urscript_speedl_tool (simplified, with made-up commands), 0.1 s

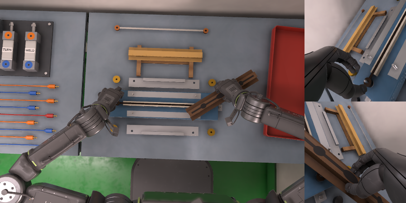R 242 1146 151, 2 100 -4, -52 5 85, 17, tips 13 23 104, 19 53 105, 5 52 106, -8 36 47, -18 35 43. L -132 1147 125, 0 100 0, -46 0 -89, 32, tips 13 -17 104, 20 -62 105, 6 -62 105, -8 -34 56, -18 -33 50. Base. Camera 1240, 0 99 11, 100 0 0

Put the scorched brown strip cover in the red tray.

right: speedl(in_tool([-0.202, -0.116, 0.016, 0.06, -0.06, -0.68]), a=5)
right: rq_move(250)
right: set_thumb([0.000, 0.000, 0.000])
right: set_index([0.000, 0.000, 0.000])
right: set_middle([0.000, 0.000, 0.000])
right: set_ring([0.000, 0.000, 0.000])
right: set_little([0.000, 0.000, 0.000])
left: speedl(in_tool([0.000, 0.000, 0.000, 0.00, 0.00, 0.00]), a=5)
left: rq_move(154)
left: set_thumb([0.000, 0.000, 0.000])
left: set_index([0.000, 0.000, 0.000])
left: set_middle([0.000, 0.000, 0.000])
left: set_ring([0.000, 0.000, 0.000])
left: set_little([0.000, 0.000, 0.000])
set_base([0.000, 0.000, 0.00])
